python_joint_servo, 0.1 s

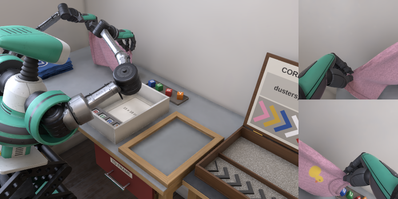R joints 130 20 -83 92 -125 83 -109, 651 26 211, 35 2 -94, 94 2 35, 0, tips 14 38 126, 22 52 126, 1 53 127, -13 47 121, -27 49 109. L joints 100 61 -46 106 58 -79 36, 650 291 212, 34 0 -94, -94 -1 -34, 0, tips 15 -40 124, 22 -51 126, 2 -48 124, -12 -47 122, -28 -49 109. Torso joints 88. Base. Camera -276 -1080 873, 58 59 -56, 72 -69 2
right.servo_j([2.269, 0.357, -1.448, 1.612, -2.184, 1.449, -1.904])
right.gripper.move(0.000)
right.move_thumb(0.014, 0.038, 0.126)
right.move_index(0.022, 0.052, 0.126)
right.move_middle(0.001, 0.053, 0.127)
right.move_ring(-0.013, 0.047, 0.121)
right.move_little(-0.027, 0.049, 0.109)
left.servo_j([1.745, 1.072, -0.800, 1.842, 1.015, -1.384, 0.626])
left.gripper.move(0.000)
left.move_thumb(0.015, -0.040, 0.124)
left.move_index(0.022, -0.051, 0.126)
left.move_middle(0.002, -0.048, 0.124)
left.move_ring(-0.012, -0.047, 0.122)
left.move_little(-0.028, -0.049, 0.109)
torso.move(0.088)
base.move(0.000, 0.000, 0.000)

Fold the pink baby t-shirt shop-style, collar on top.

right.servo_j([2.254, 0.379, -1.452, 1.675, -2.168, 1.478, -1.873])
right.move_thumb(0.020, 0.082, 0.102)
right.move_index(0.018, 0.027, 0.114)
right.move_middle(0.005, 0.038, 0.119)
right.move_ring(-0.012, 0.047, 0.121)
left.servo_j([1.725, 1.121, -0.812, 1.899, 1.050, -1.394, 0.653])
left.move_thumb(0.021, -0.077, 0.103)
left.move_index(0.019, -0.028, 0.115)
left.move_middle(0.005, -0.039, 0.119)
left.move_ring(-0.012, -0.048, 0.122)
torso.move(0.090)
